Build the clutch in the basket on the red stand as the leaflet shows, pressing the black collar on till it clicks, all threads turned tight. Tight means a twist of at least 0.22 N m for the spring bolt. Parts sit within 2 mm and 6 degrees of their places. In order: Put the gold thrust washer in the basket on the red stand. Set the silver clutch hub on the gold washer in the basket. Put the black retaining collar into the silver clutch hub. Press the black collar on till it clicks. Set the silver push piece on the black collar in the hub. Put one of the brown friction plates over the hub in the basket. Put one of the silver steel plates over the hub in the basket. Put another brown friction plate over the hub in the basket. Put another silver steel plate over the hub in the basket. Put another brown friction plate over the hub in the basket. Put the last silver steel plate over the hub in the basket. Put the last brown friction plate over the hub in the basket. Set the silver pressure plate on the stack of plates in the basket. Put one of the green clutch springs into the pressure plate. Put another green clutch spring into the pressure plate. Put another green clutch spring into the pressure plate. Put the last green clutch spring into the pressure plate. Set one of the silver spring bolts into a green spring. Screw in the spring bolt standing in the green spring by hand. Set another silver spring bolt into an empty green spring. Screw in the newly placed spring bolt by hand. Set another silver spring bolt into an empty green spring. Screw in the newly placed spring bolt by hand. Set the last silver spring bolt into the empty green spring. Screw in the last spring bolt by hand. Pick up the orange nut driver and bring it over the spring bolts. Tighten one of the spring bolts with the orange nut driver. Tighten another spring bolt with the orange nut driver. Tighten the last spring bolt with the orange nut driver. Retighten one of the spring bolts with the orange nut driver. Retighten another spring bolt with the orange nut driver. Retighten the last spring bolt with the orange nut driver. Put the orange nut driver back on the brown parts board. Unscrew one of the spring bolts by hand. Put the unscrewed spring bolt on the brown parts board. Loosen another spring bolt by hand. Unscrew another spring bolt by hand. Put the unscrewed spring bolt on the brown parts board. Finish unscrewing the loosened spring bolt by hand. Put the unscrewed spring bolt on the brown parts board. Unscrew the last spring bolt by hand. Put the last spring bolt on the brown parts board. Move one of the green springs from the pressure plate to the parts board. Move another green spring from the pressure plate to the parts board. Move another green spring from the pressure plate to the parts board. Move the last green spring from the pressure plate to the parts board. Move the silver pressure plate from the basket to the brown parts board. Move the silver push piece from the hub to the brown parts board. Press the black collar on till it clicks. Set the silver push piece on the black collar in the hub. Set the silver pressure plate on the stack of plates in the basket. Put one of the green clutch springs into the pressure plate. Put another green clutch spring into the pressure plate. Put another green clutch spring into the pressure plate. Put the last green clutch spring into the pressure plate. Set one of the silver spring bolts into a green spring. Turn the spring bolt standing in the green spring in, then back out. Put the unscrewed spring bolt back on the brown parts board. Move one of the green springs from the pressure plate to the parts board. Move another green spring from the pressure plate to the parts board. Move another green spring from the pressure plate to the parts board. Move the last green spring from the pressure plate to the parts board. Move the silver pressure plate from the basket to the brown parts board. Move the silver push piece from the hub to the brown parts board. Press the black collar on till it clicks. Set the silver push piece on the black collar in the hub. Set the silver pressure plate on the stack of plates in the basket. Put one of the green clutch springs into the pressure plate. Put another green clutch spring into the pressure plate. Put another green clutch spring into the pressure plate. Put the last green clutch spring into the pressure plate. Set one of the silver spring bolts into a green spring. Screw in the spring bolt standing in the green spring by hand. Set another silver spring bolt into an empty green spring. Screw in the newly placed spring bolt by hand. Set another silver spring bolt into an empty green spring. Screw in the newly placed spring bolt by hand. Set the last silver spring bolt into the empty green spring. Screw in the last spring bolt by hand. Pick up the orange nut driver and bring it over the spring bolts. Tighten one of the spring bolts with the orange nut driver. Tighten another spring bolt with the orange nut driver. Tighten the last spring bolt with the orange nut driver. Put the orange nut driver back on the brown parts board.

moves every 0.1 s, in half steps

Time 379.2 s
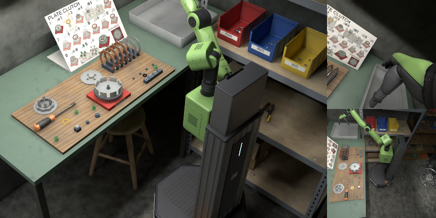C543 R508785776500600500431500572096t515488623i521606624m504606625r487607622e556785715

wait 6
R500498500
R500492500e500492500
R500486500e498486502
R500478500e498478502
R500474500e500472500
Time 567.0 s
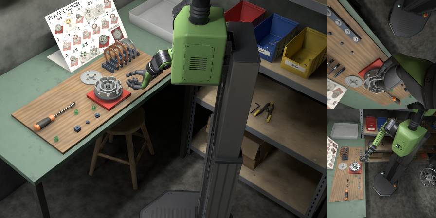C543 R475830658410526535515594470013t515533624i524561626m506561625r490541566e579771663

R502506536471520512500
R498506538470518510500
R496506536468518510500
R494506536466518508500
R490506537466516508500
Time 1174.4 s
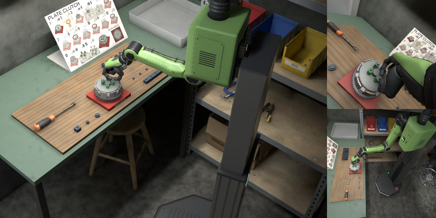C543 R457833659500600500412500548000t515535607i522554608m506545569r490541562e547789622

hold
Rt504500499i498501500
Rt503499499i499504500
Rt503498499i499506500
R498500500t500498499i501504500
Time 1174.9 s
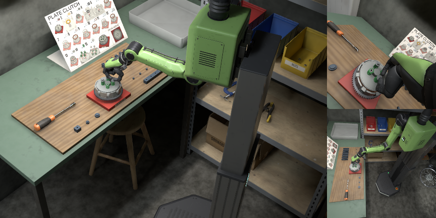C543 R457833658500600500412500548003t519533606i518558608m506545569r490541562e547789622

Rt495499500i504502500
R500498502t491501500i507499500
Rt491502500i508497500
Rt495503500i504496500
Rt501505500i499493499
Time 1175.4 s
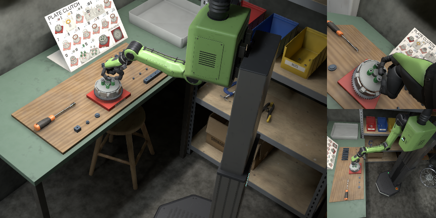C543 R457833659500600500412500548001t509535606i527555608m506545569r490541562e547789622

Rt505508498i495491497
Rt506508497i495491496
Rt506505498i496493496
hold
Rt507505497
Rt507506497
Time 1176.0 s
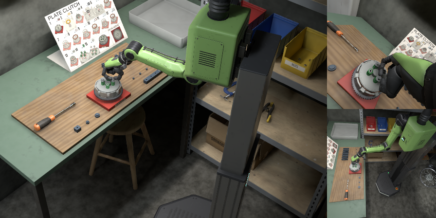C543 R456833659500600500412500548000t512536606i525553608m506545569r490541562e547789622

Ri495494496
Rt507506497
Rt508506496
hold
Ri501495497
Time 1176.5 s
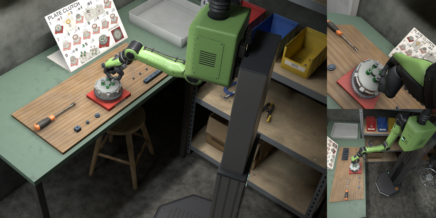C543 R457833659500600500412500548000t516537606i519552608m506545569r490541562e547789622

Rt504497500i499504500
Rt504496500i499507500
Rt503496500
Rt498498500i503504501
Rt493500500i507500500
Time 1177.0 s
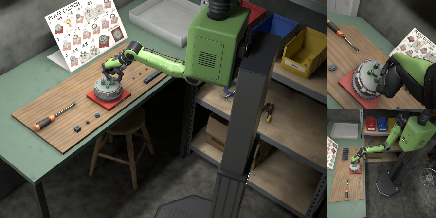C543 R456833658500600500412500548005t517532606i520559608m506545569r490541562e547789622

R500500502t491501500i509497500
Rt493502500i505496500
Rt498504500i500494499
Rt504507499i496492498
Rt506509498i495491497
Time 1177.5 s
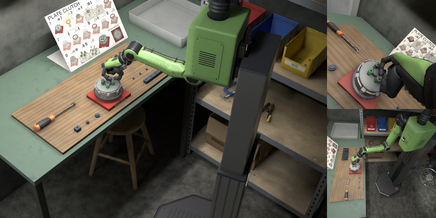C543 R456833659500600500412500548000t511537606i526553608m506545569r490541562e547789622

Rt506506498
Ri496494496
Rt506506497
Rt507506496
Ri497494495
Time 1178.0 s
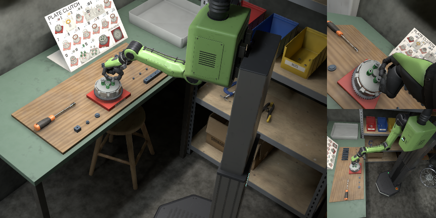C543 R456833659500600500412500548000t513536607i523553608m506545569r490541562e547789622

Rt507506496
Ri497494496
Rt507507496
hold
Rt504498500i499503500
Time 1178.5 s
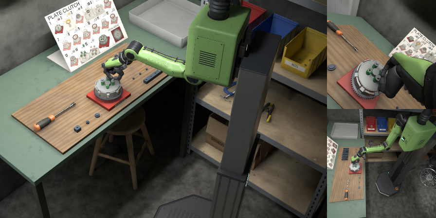C543 R457833659500600500412500548000t515536606i519553607m506545569r490541562e547789622

Rt505497500i499506501
Rt504496500i499507501
Rt500498500i501505501
Rt494499500i505501500
Rt491501501i508498500
